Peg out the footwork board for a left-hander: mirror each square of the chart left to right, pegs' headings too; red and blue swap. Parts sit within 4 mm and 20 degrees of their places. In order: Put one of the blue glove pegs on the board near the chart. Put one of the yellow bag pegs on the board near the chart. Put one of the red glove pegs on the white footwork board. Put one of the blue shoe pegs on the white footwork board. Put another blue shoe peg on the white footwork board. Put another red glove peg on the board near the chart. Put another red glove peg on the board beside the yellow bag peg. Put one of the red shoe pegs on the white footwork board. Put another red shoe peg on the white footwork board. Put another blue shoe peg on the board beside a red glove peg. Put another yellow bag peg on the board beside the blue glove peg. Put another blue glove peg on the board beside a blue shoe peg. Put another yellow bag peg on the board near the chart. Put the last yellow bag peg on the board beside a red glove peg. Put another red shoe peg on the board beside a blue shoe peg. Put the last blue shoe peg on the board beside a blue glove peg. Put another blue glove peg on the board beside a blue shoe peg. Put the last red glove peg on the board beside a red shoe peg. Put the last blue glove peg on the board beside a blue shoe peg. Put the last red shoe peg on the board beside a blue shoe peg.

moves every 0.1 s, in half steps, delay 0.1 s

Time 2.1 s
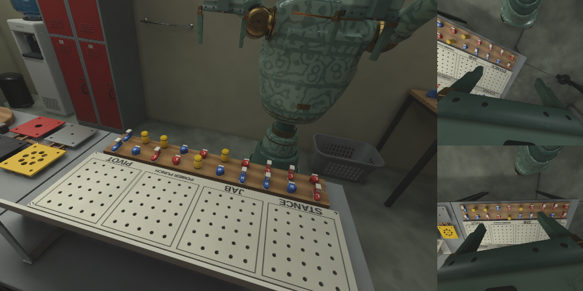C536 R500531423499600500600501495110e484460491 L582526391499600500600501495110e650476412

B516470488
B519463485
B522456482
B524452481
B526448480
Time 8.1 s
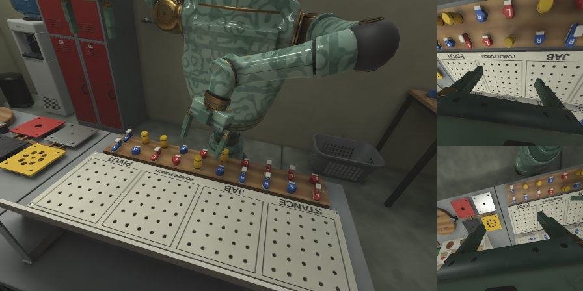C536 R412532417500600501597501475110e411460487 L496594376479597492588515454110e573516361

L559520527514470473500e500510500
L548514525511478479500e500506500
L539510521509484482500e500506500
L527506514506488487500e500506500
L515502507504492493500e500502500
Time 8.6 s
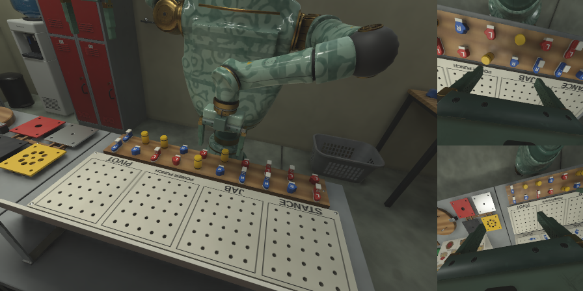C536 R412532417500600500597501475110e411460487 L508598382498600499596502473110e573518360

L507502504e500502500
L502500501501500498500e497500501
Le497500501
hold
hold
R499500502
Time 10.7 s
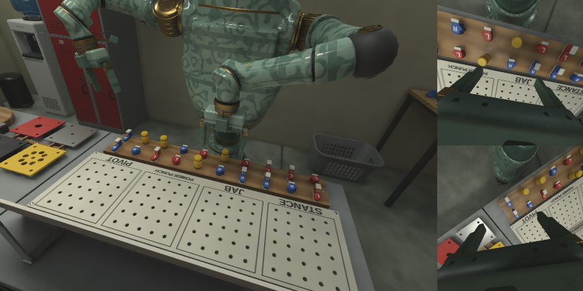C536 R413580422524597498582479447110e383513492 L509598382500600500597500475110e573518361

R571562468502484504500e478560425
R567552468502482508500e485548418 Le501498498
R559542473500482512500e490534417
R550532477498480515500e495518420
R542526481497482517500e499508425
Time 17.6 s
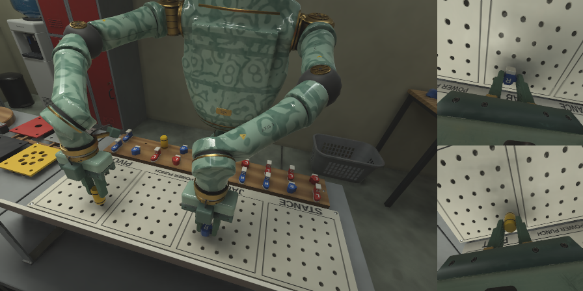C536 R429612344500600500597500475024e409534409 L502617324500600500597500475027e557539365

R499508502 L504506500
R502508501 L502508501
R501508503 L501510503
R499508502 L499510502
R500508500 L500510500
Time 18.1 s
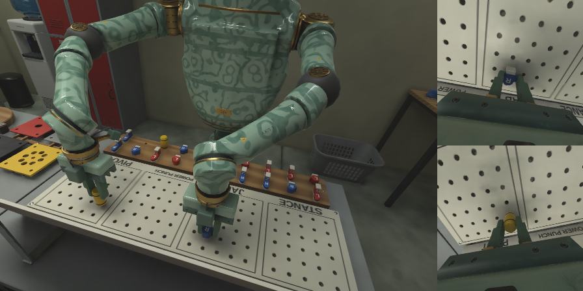C536 R429614344500600500597500475024e409535409 L503620324500600500597500475027e557540365

R500506500 L500510500
R500506500 L500510500
R500504500 L500506500
hold
hold
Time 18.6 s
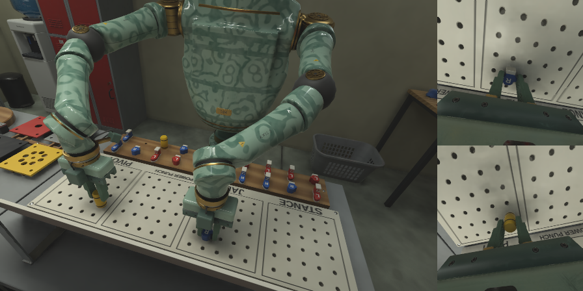C536 R428616344500600500597500475024e410536409 L503622324500600500597500475027e556541366

R500502500500500500518 L500502500500500500516
hold
hold
L502498501
R501492503 L501492503
R501478503 L502478501
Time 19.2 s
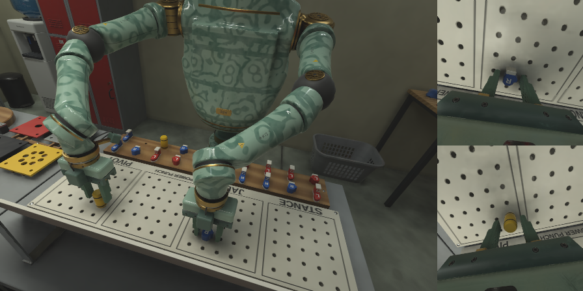C536 R428616344500600501597500475042e410536409 L503622324500600500597500475043e556541366

R499466506 L503466507
R497458520 L510462525
R494460541e461466530 L521464546
R487468567 L532470571
R482478587 L539478590e573464488
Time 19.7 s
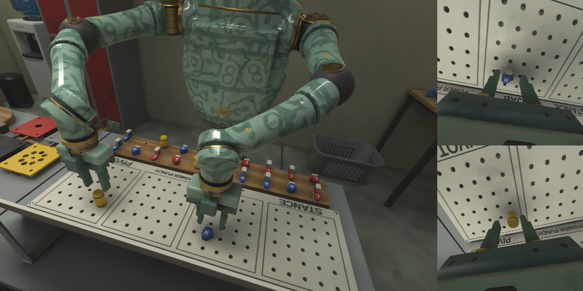C536 R427607350500600500597500475042e401529416 L506613331500600499597500475043e569534362

R481488596 L543486599
R481494596 L543490599
R481502596 L543496599
R481506596 L543498599
R483508597 L543502599
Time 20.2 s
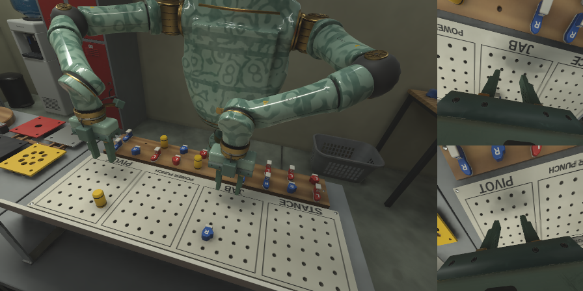C536 R422605375500600499597500475042e387526436 L517611356500600499597500475043e584528361

R483510597 L543504599
R481514596 L543506599
R481518592 L542510596
R483520586 L539514590
R486524573 L533518576
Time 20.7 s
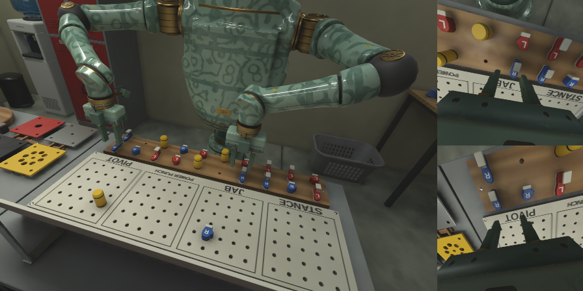C536 R417609400500600500597500475042e380527459 L528612382500600499597500475043e591529363

R491526553 L525522555
R495522532 L515520533
R496510514 L507510516
R498502503
hold
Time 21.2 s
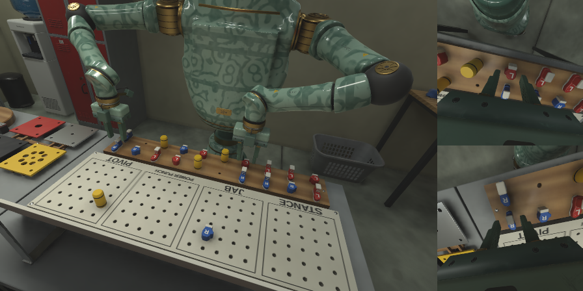C536 R415614410500600500597500475042e380528465 L532616393500600499597500475043e592533363

L500500500
R502502501 L500504500
R502512501 L500514500
R502520501 L500520500
R501522503 L500524500
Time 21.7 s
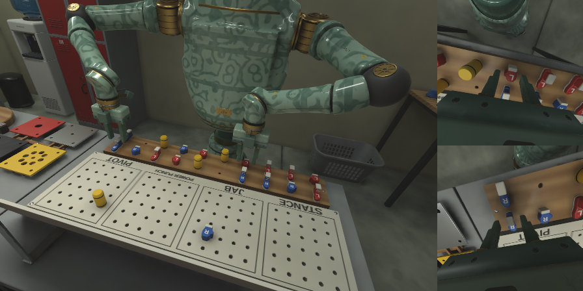C536 R415617410500600500597500475042e380528464 L532619393500600500597500475043e591535364

R499518502 L502520501
R500510500 L500510500500502500500
hold
hold
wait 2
R502500501500500500460 L502498501500500500460
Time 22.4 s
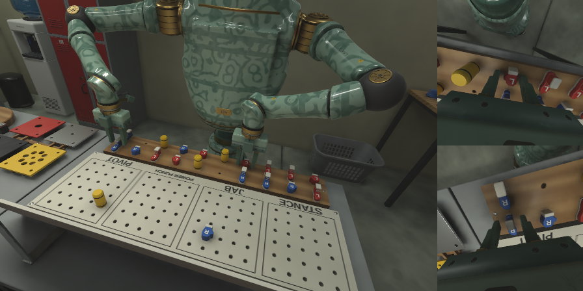C536 R415619410500600500597500475042e380529463 L532622393500600500597500475043e591537364

R502500501500500500460 L502500501500500500460
R500500500500500500472 L500500500500500500462
hold
hold
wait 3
R501492503 L500494500
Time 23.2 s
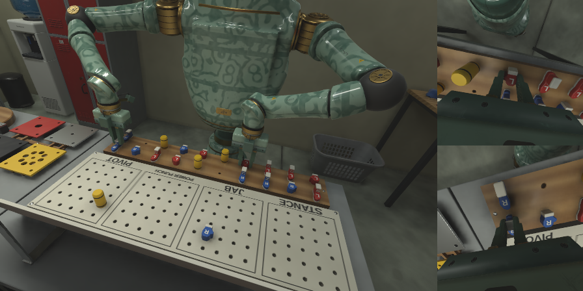C536 R415619410500600500597500475014e380529463 L532622393500600500597500475027e591537364

R501478503 L502478501
R506466494497500501500 L501462498
R519466481 L498450492
R536472464e504494451 L497446475
R555480445503500499500 L490446444
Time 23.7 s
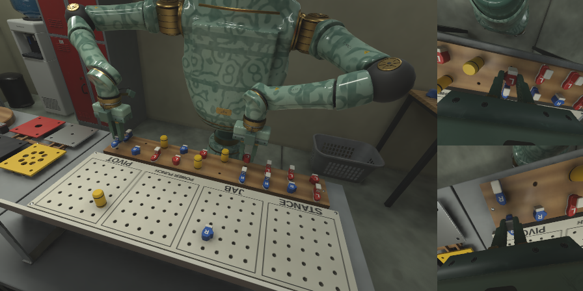C536 R419612406500600499597500475014e380528460 L532611390500600499597500474027e593529363

R568486431 L486458419
R573490427 L484476403
R573494430 L482494400500498500500
R573496430 L480506399
R572500429 L482516400
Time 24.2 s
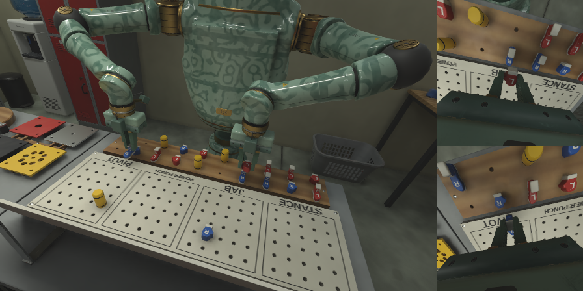C536 R436610389500600500597500475014e386529438 L528606368500600501597500475027e594523363

R572504429 L484522401
R571506431 L483528405
R566510435 L483532412
R555514445 L487534426
R541520460 L490534447
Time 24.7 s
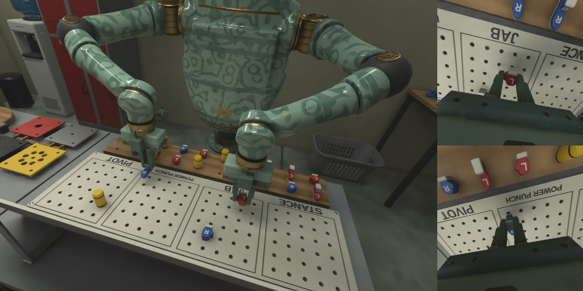C536 R455612370500600501597500475014e402532415 L523613342500600501597500475027e587529362

R525520475 L496528469
L497516489
L498504499
hold
R502500501
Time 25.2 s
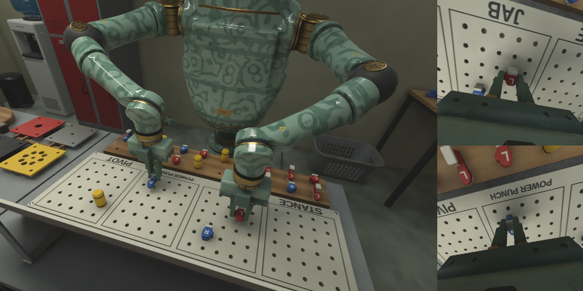C536 R459615366500600500597500475014e408535410 L522618336500600500597500475027e583533362

hold
R500504500 L501504503
R500508500 L501506503
R500508500 L502508501
R499508502 L500510500
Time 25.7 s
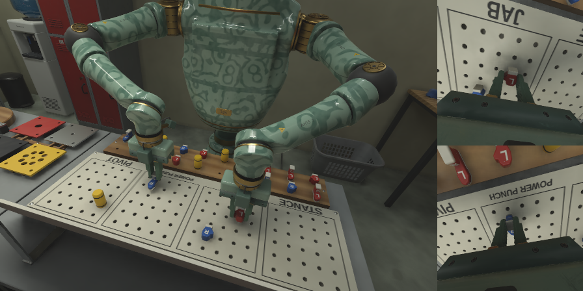C536 R460617365500600500597500475014e409536410 L523619336500600500597500475027e583534362

R499510502 L499510502
R499510502 L499512502
R500508500 L500510500
R502508501 L502506501
L502502501
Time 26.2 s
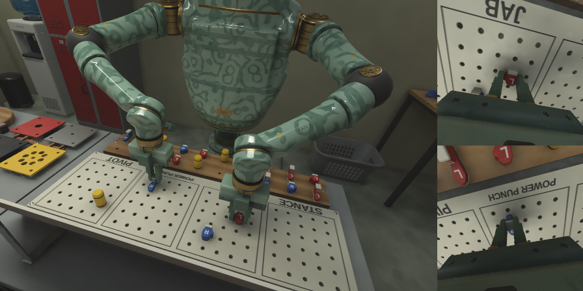C536 R460619365500600500597500475014e409537410 L523622336500600500597500475027e582536362

hold
hold
R500500500500500500528 L500502500500500500516
hold
hold
hold
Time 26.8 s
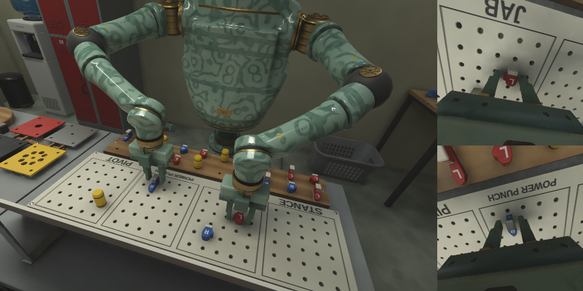C536 R460619365500600500597500475042e409537410 L523622336500600500597500475043e582536362

R499492502 L501492503
R499478502 L502478501
R504464505 L506468506
R513452513 L512466522
R526448530 L525470539
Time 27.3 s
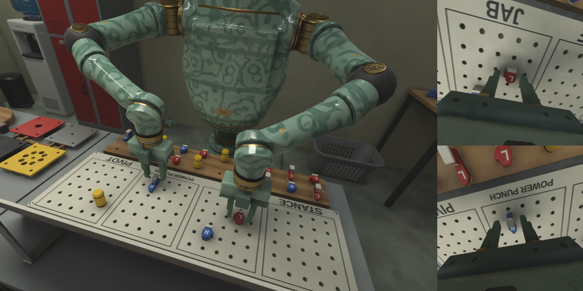C536 R460614366500600500597500475042e408533410 L523617337500600500597500475043e585532362

R546454554 L540474557
R564468572 L549480573
R572484582 L552484579
R575498584 L554490580
R575510584503500499500 L554494580
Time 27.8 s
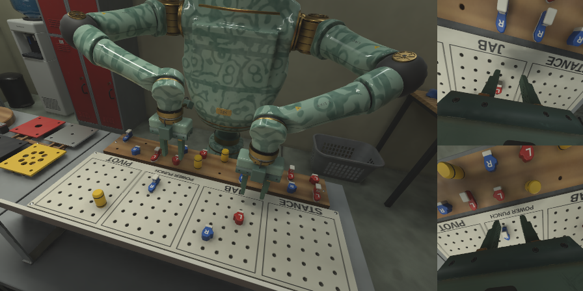C536 R475605383500600499597500475042e412528406 L535612354500600499597500475043e602527365

R570520581 L552496576
R564530572 L549502573
R553538559 L543508564
R534540540 L532514548
R518534520 L517516529
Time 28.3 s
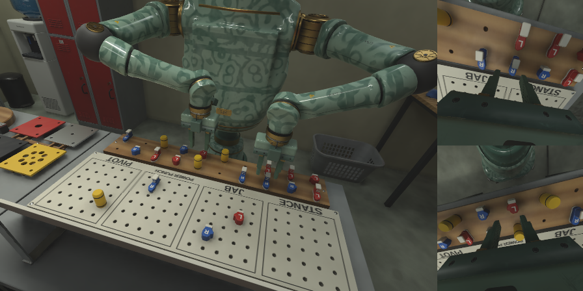C536 R492613401500600499597500475042e424536400 L547612373500600500597500475043e614528371

R506518509 L508510514
R501504503
hold
hold
R501508498 L497510501
